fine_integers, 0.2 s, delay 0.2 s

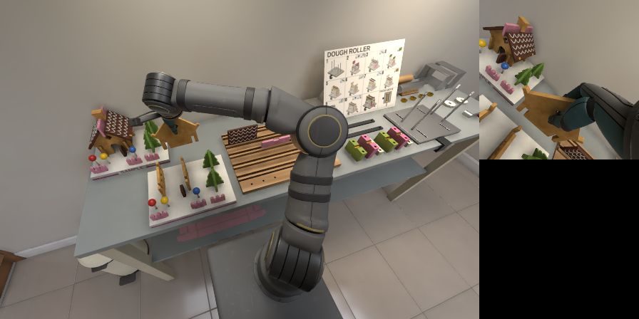R 488 190 1062, 0 0 -100, 100 0 0, 3, tips 13 31 104, 18 46 106, 3 47 105. Base. Head -18 52. Camera 11 136 1468, 59 -19 -79, -31 -95 0
48830,19025,106207,22254,22150,9,329,1292,3080,10436,1756,4614,10594,342,4725,10487,0,0,0,-3136,9068

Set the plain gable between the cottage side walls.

46774,24205,102834,22255,22183,46,59,1557,4485,9934,1687,3577,10176,344,4347,10305,-16,-1,0,-3135,9066
